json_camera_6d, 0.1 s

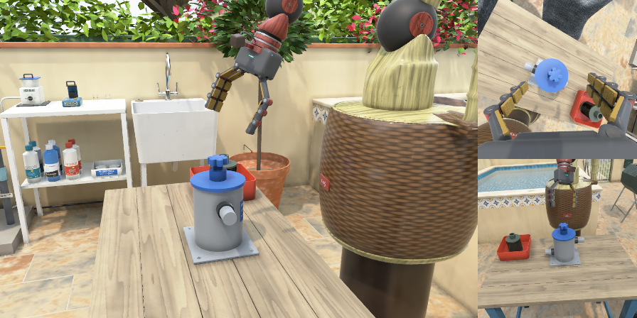R -21 -91 871, -43 88 22, -64 -46 62, 126. Camera 1291, 0 -95 -30
{"arm": {"position": [-0.021, -0.091, 0.871], "rotation": [-0.640, -0.126, -0.758, -0.637, -0.465, 0.615], "gripper": 0.126}}

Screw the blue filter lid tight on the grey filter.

{"arm": {"position": [-0.009, -0.111, 0.867], "rotation": [-0.588, -0.216, -0.779, -0.597, -0.534, 0.599], "gripper": 0.132}}
